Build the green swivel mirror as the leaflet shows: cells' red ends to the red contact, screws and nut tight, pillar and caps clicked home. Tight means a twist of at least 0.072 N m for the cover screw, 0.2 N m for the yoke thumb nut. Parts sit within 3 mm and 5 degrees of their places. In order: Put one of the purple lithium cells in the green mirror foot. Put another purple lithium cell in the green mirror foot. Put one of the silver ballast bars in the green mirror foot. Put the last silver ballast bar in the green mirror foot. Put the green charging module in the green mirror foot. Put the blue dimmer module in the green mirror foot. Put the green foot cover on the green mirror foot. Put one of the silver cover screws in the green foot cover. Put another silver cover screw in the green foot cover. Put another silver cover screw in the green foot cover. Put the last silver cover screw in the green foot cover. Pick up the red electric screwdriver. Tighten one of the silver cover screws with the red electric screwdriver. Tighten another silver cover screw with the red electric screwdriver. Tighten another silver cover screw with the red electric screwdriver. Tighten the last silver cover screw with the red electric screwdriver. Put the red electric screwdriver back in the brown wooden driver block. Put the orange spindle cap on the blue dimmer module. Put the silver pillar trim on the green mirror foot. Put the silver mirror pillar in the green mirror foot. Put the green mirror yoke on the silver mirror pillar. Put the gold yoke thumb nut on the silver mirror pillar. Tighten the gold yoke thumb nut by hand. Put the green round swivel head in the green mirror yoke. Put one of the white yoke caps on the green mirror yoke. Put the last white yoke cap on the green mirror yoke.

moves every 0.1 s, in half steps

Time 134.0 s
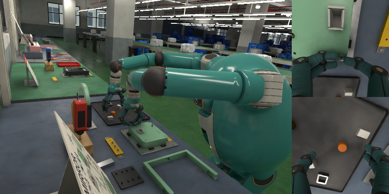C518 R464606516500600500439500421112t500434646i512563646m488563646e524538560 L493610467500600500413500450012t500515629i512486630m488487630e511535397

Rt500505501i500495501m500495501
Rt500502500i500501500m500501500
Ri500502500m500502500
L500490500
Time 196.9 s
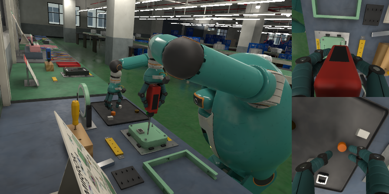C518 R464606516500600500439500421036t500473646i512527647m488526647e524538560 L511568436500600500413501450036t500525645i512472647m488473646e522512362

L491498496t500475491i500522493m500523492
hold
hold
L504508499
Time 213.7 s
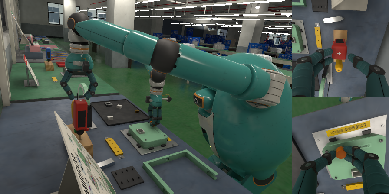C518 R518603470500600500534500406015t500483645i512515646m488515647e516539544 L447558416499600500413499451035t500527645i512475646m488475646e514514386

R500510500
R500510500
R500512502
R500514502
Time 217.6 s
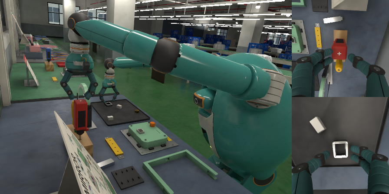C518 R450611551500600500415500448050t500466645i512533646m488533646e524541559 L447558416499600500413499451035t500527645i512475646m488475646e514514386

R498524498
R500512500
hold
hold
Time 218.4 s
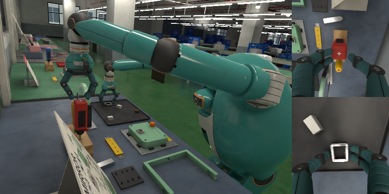C518 R450614551500600500415500448045t500468645i512530646m488530646e523543558 L447558416499600500413499451035t500527645i512475646m488475646e514514386

Rt500504500i500495500m500495500
Rt500504500m500495500
Rt500499500i500495500m500495500
Rt500501500i500499500m500499500
Rt500505499i500497499m500497499
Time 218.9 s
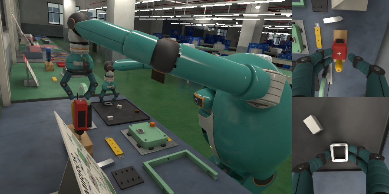C518 R450614551500600500415500448039t500469645i512526647m488526647e523543558 L447558416499600500413499451035t500527645i512475646m488475646e514514386

Rt500508499
Rt500508499i500496499m500496499
hold
Ri500495499m500495499
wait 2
R500494500
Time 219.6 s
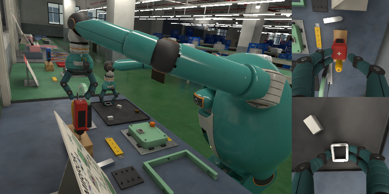C518 R450614551500600500415500448038t500471645i512526646m488526646e523543558 L447558416499600500413499451035t500527645i512475646m488475646e514514386

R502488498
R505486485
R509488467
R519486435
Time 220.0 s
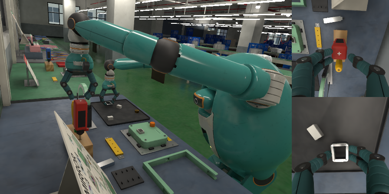C518 R451612547500600500415500448038t500471645i512526646m488526646e524542559 L447558416499600500413499451035t500527645i512475646m488475646e514514386

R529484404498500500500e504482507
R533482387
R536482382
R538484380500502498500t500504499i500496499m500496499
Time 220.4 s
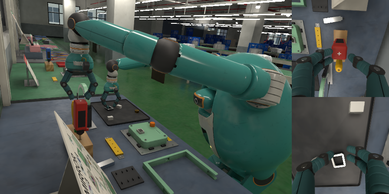C518 R459607521499600500415500448028t500477644i512522646m488522646e524539559 L447558416499600500413499451035t500527645i512475646m488475646e514514386

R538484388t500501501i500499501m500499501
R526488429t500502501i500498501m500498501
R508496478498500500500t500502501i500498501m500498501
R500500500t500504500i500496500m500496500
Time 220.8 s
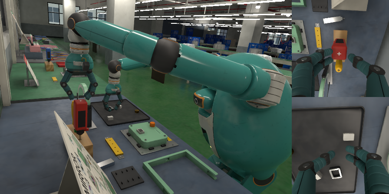C518 R464605508499600500414499448023t500480645i512520646m488520646e521538555 L447558416499600500413499451035t500527645i512475646m488475646e514514386

Rt500504500i500496500m500495500
Rt500504500i500496500
R500500500t500504500i500496500m500496500
Rt500490500i500509500m500510500
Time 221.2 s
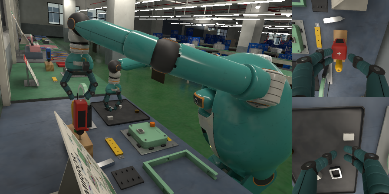C518 R464605508499600500414499448014t500484645i512515646m488515646e522538555 L447558416499600500413499451035t500527645i512475646m488475646e514514386

R500500500t500481500i500519500m500519500
Rt500481500m500519500
Rt500489500i500512500m500512500
hold
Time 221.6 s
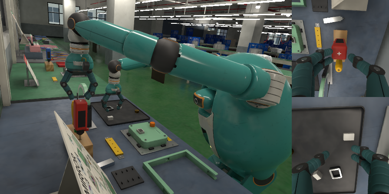C518 R464605508500600500414499448052t500465645i512534646m488534647e522538555 L447558416499600500413499451035t500527645i512475646m488475646e514514386

hold
hold
hold
R491502524500496500500
R481504553500490500500
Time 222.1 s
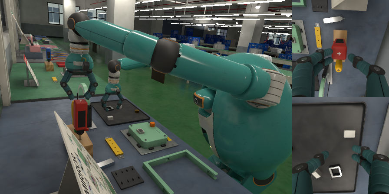C518 R462605512500600500415499447053t500464645i512535646m488535647e522539556 L447558416499600500413499451035t500527645i512475646m488475646e514514386

R468506582500486500500
R462508598502484500500
R467512587502486500500
R478512560500488500500
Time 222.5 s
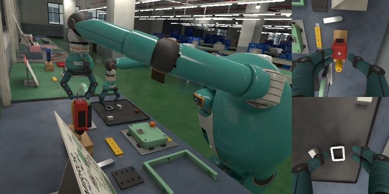C518 R455608530500600500422500438053t500464645i512535646m488535647e524540559 L447558416499600500413499451035t500527645i512475646m488475646e514514386

R488506531
hold
hold
hold
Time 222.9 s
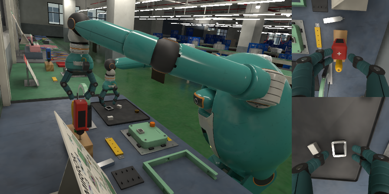C518 R454608533500600499423500436053t500464645i512535646m488535647e524540559 L447558416499600500413499451035t500527645i512475646m488475646e514514386

R500516502502500502500
R501530504502498502500
R502530502
R500520500
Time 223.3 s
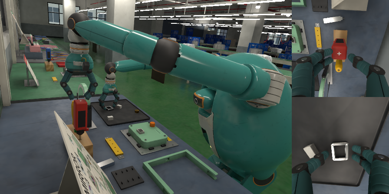C518 R454613533499600500423500436053t500464645i512535646m488535647e524543559 L447559416499600500413499451035t500527645i512475646m488475646e514514386

R500510500
hold
hold
Rt500505500i500495500m500495500
hold
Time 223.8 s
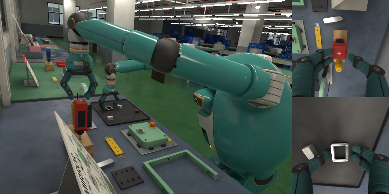C518 R454614533499600500423500436052t500465645i512534646m488534647e524543559 L447558416499600500413499451035t500527645i512475646m488475646e514514386

Rt500505500i500495500m500495500
Rt500505500i500495500m500495500
Rt500505500i500495500m500495500
Rt500505500i500495500m500495500
Rt500501500i500499500m500499500
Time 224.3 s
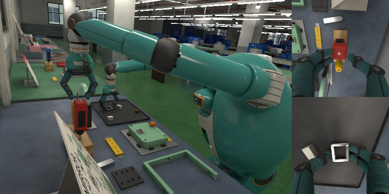C518 R454614533499600500423500436039t500471646i512528647m488528647e524543559 L447558416499600500413499451035t500527645i512475646m488475646e514514386

Rt500504499i500497499m500497499
Rt500507498i500495499m500495499
hold
Rt500507498i500495499m500494499
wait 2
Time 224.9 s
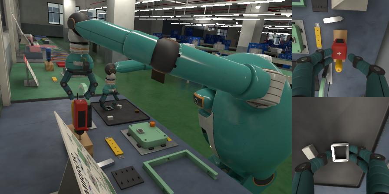C518 R454614533499600500423500436038t500472645i512527647m488527647e524543559 L447558416499600500413499451035t500527645i512475646m488475646e514514386

R500494500i500494499
R502486498
R503478495e498482502
R509474486
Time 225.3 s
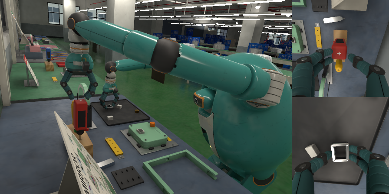C518 R455612533499600501423500436038t500472645i512527647m488527647e524541559 L447558416499600500413499451035t500527645i512475646m488475646e514514386

R528474451500504500500
R550478418500506498500
R559480402500506498500
R562482399500506500500
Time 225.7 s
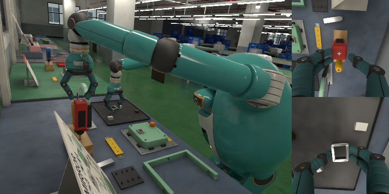C518 R464606517500600501421500438038t500472645i512527647m488527647e525539560 L447558416499600500413499451035t500527645i512475646m488475646e514514386

R562484399498506500500e489490486
R562484397498508498500e482490475
R562484397500508498500e478496466
R564482396500506498500e477498458
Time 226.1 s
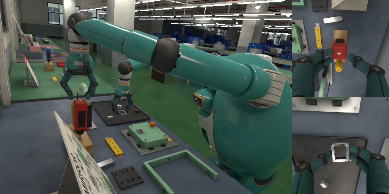C518 R480602492499600501418500443038t500472645i512527647m488527647e521537555 L447558416499600500413499451035t500527645i512475646m488475646e514514386

R562482397498506498500e474500452
R562484399498506498500e472500445
R564486398500506498500
R560482397500506500500
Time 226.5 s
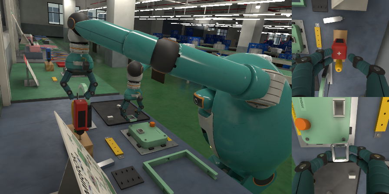C518 R494598470500600501415500447038t500472645i512527647m488527647e515537543 L447558416499600500413499451035t500527645i512475646m488475646e514514386

R560488399500506500500
R556496408500506500500
R540514436
R522530467498502498500
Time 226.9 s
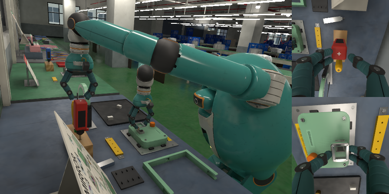C518 R504598453499600501414500450038t500472645i512527647m488527647e511539527 L447558416499600500413499451035t500527645i512475646m488475646e514514386

R508522488
hold
hold
hold
R498502500500502500500
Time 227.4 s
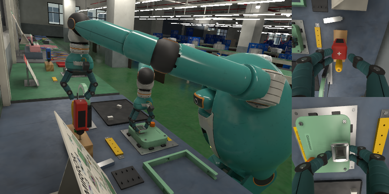C518 R505601452500600500413500450038t500472645i512527647m488527647e511541526 L447558416499600500413499451035t500527645i512475646m488475646e514514386

R498504502
hold
hold
hold
R500502500
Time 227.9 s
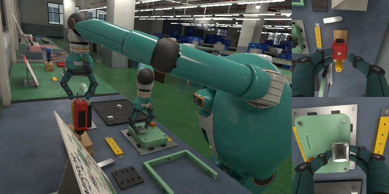C518 R504602452500600500413500451038t500472645i512527647m488527647e511541527 L447558416499600500413499451035t500527645i512475646m488475646e514514386

R498506500
R500508500
R500508500
R500510500
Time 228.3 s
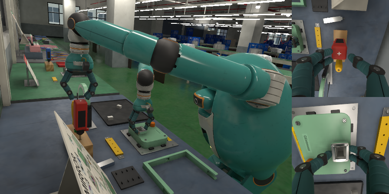C518 R504603452500600500413500451038t500472645i512527647m488527647e511542527 L447558416499600500413499451035t500527645i512475646m488475646e514514386

R500510500
R500508500e500496498
hold
R500500500
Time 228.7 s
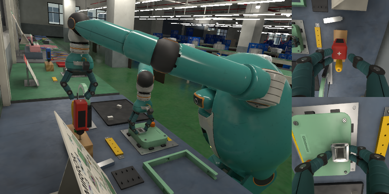C518 R504604452500600500413500451038t500472645i512527647m488527647e511541526 L447558416499600500413499451035t500527645i512475646m488475646e514514386

hold
hold
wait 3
Rt500504499i500497499m500497499e500508500 L506486489500512500500
Rt500501500i500499500m500499500 L513478473500530500500
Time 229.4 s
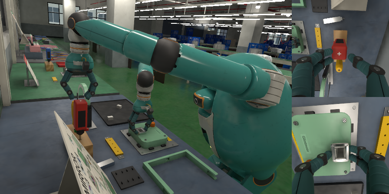C518 R504604452500600500413500451038t500472645i512527647m488527647e511542527 L447557415499600500411499454035t500527645i512475646m488475646e514514385

R500500500t500499500i500501500m500501500 L526502449500556500500
R500498500t500498500i500502500m500502500 L539534432500580500500
R500490500t500497500i500504500m500504500 L550554438498592498500
R500478500t500495500i500506500m500506500 L561556458498596498500
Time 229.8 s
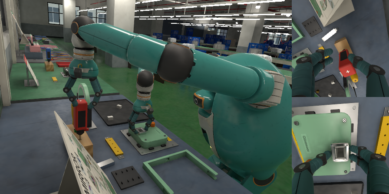C518 R504604452500600500413500451042t500470645i512529647m488529647e511542527 L455563403499600499400499508035t500527645i512475646m488475646e519517366

R498470502t500495500i500506500m500506500 L575558486500598498500
R499468513500494500500t500496500i500504500m500504500 L579564508500592498500
R492474557502478500500 L568588514500576498500
R481480604502460500500 L550610512500554498500
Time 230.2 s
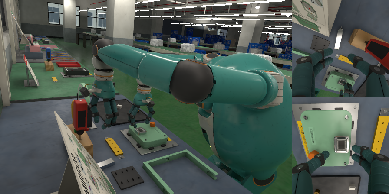C518 R503597458499600501417500444052t500465645i512535647m488535647e512538532 L471578402499600499427500569035t500527645i512475646m488475646e526524351

R479488625500452498500 L524620509500526498500
R479492631500450498500 L507620505500508500500
R476496630500448500500 L500598500
R478496627502448500500e562476597 L500568498
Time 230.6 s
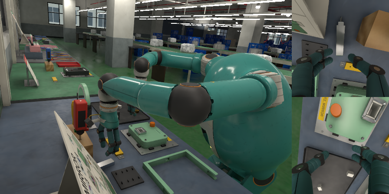C518 R498595486499600500443500418053t500465645i512535647m488535647e522535557 L475603403500600499436500577035t500527645i512475646m488475646e526536350

R479494631502448500500e568472588 L500536500
R478494629500450500500e572476581 L500510500
R477496632500448500500e572478569
R477498632502448500500
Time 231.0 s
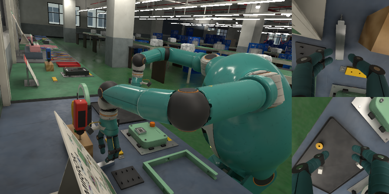C518 R494594515499600500479500402053t500465645i512535647m488535647e538530575 L475608403500600499436500577035t500527645i512475646m488475646e526538350

R477494632502448500500
R477496632502448500500
R478498629502448500500
R481502621502452500500
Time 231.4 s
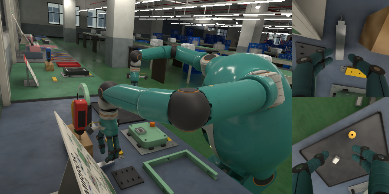C518 R489593540500600500513500401053t500465645i512535647m488535647e551526584 L475608403499600499436500577035t500527645i512475646m488475646e526538350

R486518587500466500500
R492532549500480502500
R496524521502490502500
hold
